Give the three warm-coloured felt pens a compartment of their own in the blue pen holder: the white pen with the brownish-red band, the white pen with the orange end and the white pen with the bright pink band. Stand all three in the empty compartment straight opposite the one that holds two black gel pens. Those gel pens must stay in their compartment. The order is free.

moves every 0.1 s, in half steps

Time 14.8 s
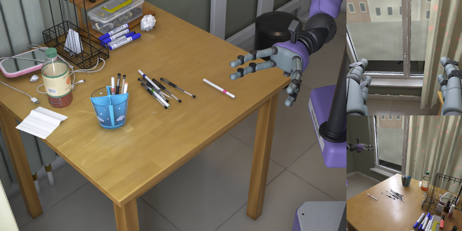C541 R546673481434507425425500566126t518426647i518574647m482574647r482426647e618636598

hold
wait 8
R498500502
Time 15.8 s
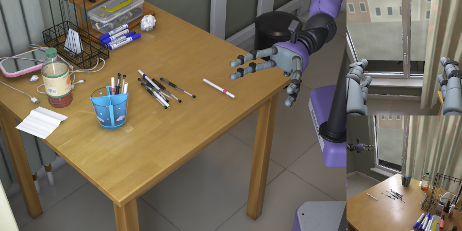C541 R546673481434507425425500566126t518426647i518574647m482574647r482426647e618636598

R489502513498508498500t500506500i500494500m500494500r500506500
R477502526494516497500t500512500i500489500m500489500r500511500
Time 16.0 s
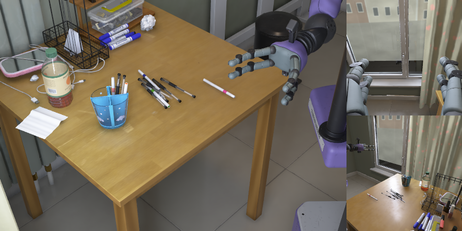C541 R545673482432507427427501568126t518428647i518572647m482572647r482428647e618635598

R464504539492524495500t500511500i500489500m500489500r500511500
R451508552491530493500t500509499i500490499m500490499r500510499
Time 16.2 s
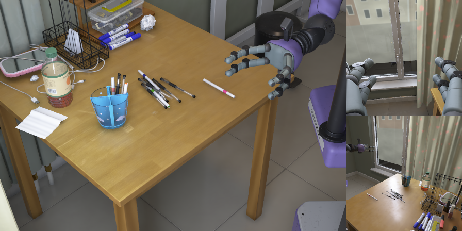C541 R540674488425506435435505576108t518438647i518562647m482562647r482438647e620634597

R446508557491534493500t500506500i500489500m500489500r500511500
R446508559489534493500t500505500i500489500m500489500r500511500
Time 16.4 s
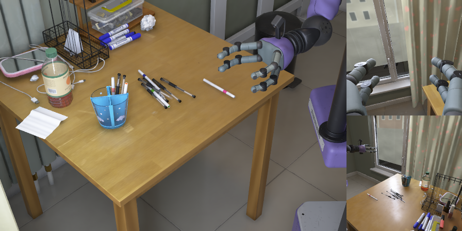C541 R533675495417506445445510583097t518442647i518555647m482555647r482445647e621633595

R446510559491534493500t500505500i500488500m500488500r500512500
R448514563491536491500t500507500i500489498m500489498r500511498
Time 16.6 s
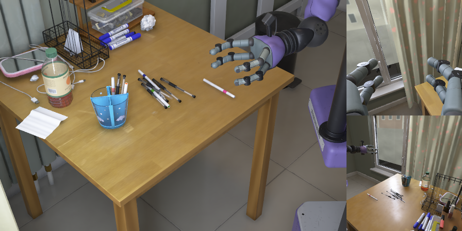C541 R527676502411506456457515589087t518446647i518548647m482548647r482452647e621632592

R451520570493536491500t500508500i500489493m500489493r500511493
R455528576497536490500t500508500i500488487m500488487r500512487
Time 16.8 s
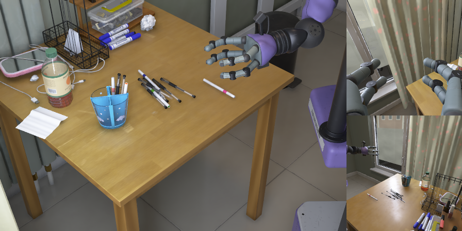C541 R522679511406509468470518594073t518451647i518540642m482540642r482460642e622630589

R456534578497536488500t500509497i500488486m500488486r500512486
R458538580499534486500t500509494i500489491m500489491r500511491
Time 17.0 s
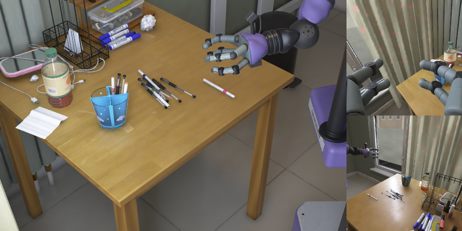C541 R517683520403513481484521596059t518457645i518532633m482532633r482468633e622629586

R462542583502532484500t500509490i500490496m500489496r500511496
R468546583502532482500t500511487i500490499m500490499r500510499
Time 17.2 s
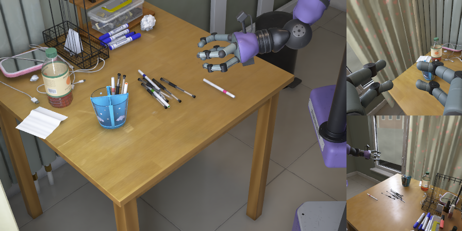C541 R513688530402519492496521598047t518463638i518526631m482526631r482474631e621629584

R472552582502530480500t500511490i500494499m500494499r500506499
R474556582502530476500t500508495i500495500m500495500r500505500
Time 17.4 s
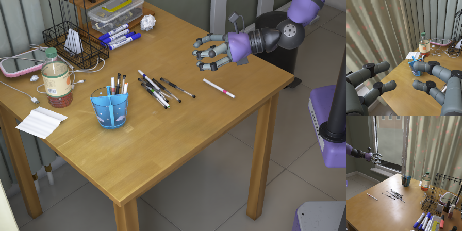C541 R510695539404527504509520598035t518471632i518522631m482522631r482478631e620629583

R478560580500528474500t500507498i500496500m500496500r500504500
R481560577501524472500t500507499m500497500e477512510
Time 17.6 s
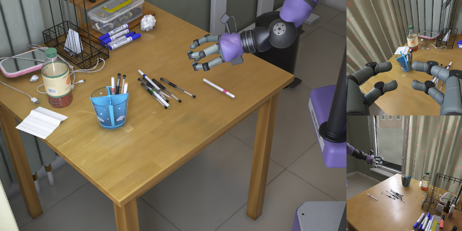C541 R508702548408537513521518596029t518475631i518520631m482519631r482481631e618630583

R485562577501522470500t500506500
R489562573499520470500t500505500
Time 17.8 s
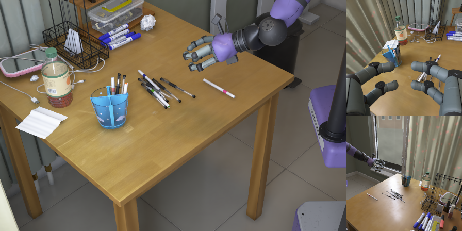C541 R506709557414547520531515594024t518479631i518519631m482519631r482482631e615631585

R494562566497518468500t500500499i500498499m500498499r500502499
R496560564495516465500t500503498i500493497m500493497r500507497
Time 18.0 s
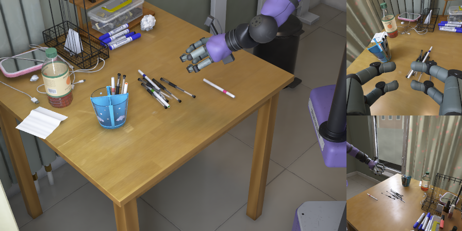C541 R506716565422558525538512592022t518479630i518518630m482518630r482483630e613633586

R500556558493514467500t500501500i500499500m500499500r500501500
R505554557491514467500t500502501i500502501m500502501r500498501e479524532
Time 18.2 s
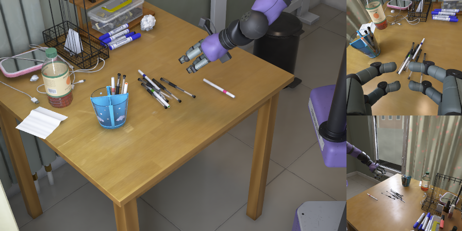C541 R507723572431567527545510589018t518481630i518515630m482515629r482485630e611635588

R507550553489514467500e478528538
R509546549487512467500e480530540
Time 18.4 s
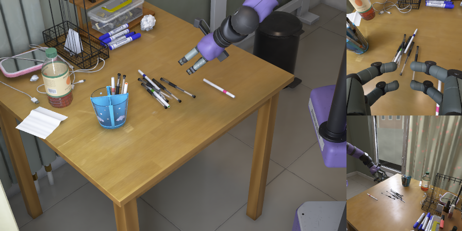C541 R508728578442577527551508586020t518482631i518518630m482518630r482482630e609638593

R512540547487512469500
R514536546487510469500
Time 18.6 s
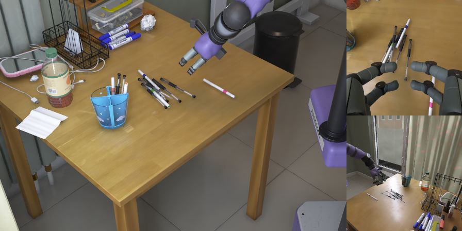C541 R509733582453585525555506583021t518482631i518518631m482518630r482482631e606641597

R516532544485510468500
R519528550483512468500
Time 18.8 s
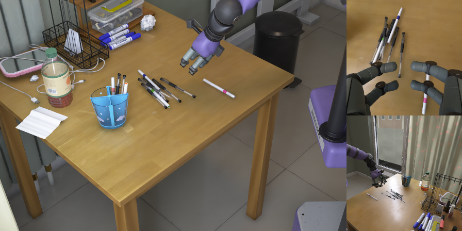C541 R511737587464591521559504581021t518482631i518518631m482518630r482482631e605645602

R521524550481514470500
R522518548481514472500
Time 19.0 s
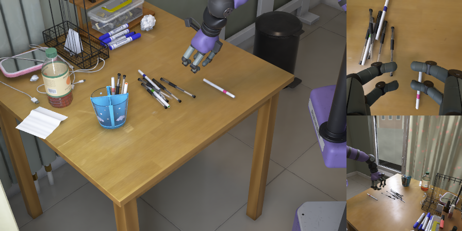C541 R514739592476596515564504577021t518482631i518518631m482518630r482482631e604650607

R524514548483514472500
R524518544483514472500
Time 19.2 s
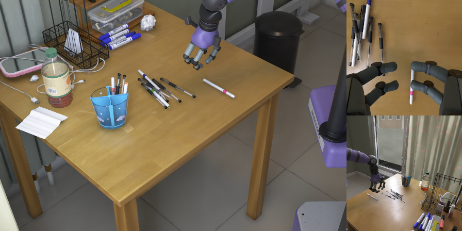C541 R517741598487599510568502573021t518482631i518518631m482518630r482482631e603654611

R520538538484512476500
R515556530488510483500
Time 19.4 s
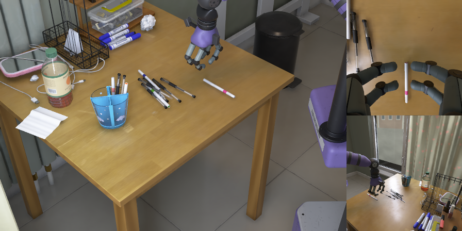C541 R519744601494600505570501571021t518482631i518518631m482518630r482482631e601659615

R507556515493506491500
R502546504
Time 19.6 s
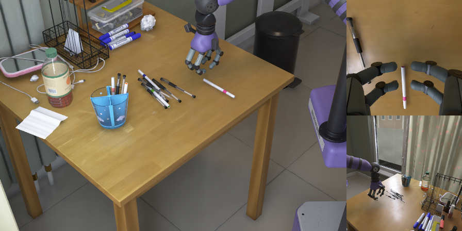C541 R520752603498600502572500569021t518482631i518518631m482518630r482482631e599663617

R500526500
R500506498500500500500
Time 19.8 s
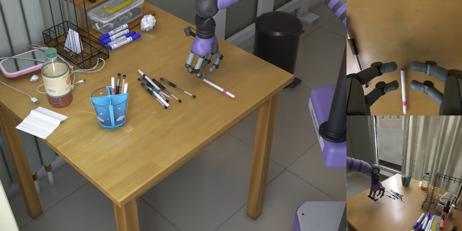C541 R520754603498600502572500569021t518482631i518518631m482518630r482482631e599665618

hold
hold
R500500500
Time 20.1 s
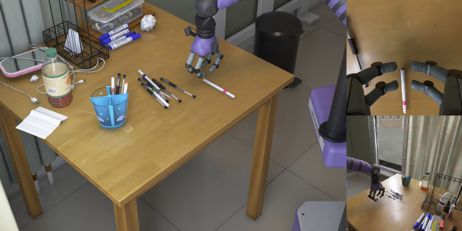C541 R520754603498600502572500569021t518482631i518518631m482518630r482482631e599665618

hold
R498508498
